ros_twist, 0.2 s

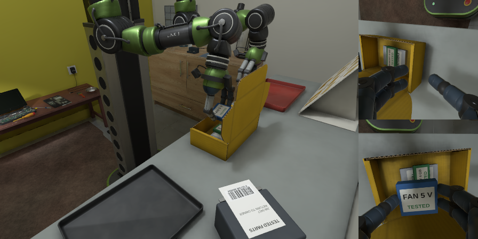R 497 -59 127, -1 31 -95, -3 95 31, 52, tips 0 -35 145, 12 34 146, -12 34 147. L 469 153 133, 2 -50 -87, -3 87 -50, 30, tips 0 24 145, 12 -23 146, -12 -23 146. Base. Camera 794 -556 435, -59 62 -52, 74 68 -3

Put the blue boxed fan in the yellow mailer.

right_twist: {linear: {x: 0.013, y: 0.099, z: -0.023}, angular: {x: -0.08, y: 0.01, z: 0.00}}
right_gripper: {position: 0.037}
right_thumb: {thumb_x: 0.000, thumb_y: 0.000, thumb_z: 0.000}
right_index: {index_x: 0.000, index_y: 0.000, index_z: 0.000}
right_middle: {middle_x: 0.000, middle_y: 0.000, middle_z: 0.000}
left_twist: {linear: {x: 0.000, y: 0.000, z: 0.000}, angular: {x: 0.00, y: 0.00, z: 0.00}}
left_gripper: {position: 0.029}
left_thumb: {thumb_x: 0.000, thumb_y: 0.000, thumb_z: 0.000}
left_index: {index_x: 0.000, index_y: 0.000, index_z: 0.000}
left_middle: {middle_x: 0.000, middle_y: 0.000, middle_z: 0.000}
cmd_vel: {linear: {x: 0.000, y: 0.000}, angular: {z: 0.00}}
